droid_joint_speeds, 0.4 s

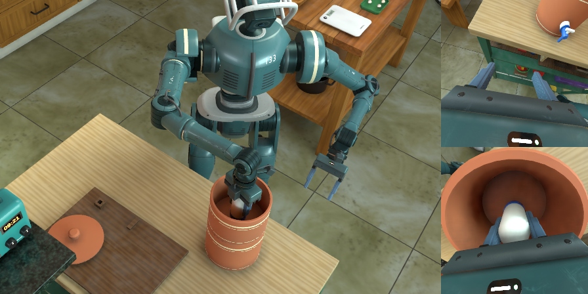R joints 97 14 -92 65 -84 92 -74, 559 -67 234, 1 0 -100, 82 57 0, 48. L joints -18 54 -2 129 -125 47 -7, 399 242 83, 59 -45 -67, -60 -80 1, 80. Torso joints 475. Base. Camera 1485 -303 1571, -65 11 -75, 8 99 8

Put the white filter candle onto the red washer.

[-0.04, 0.00, -0.02, 0.01, -0.02, -0.04, 0.00, 0.65, 0.00, 0.00, 0.00, 0.00, 0.00, 0.00, 0.00, 0.28, 0.000, 0.000, 0.000, 0.000]
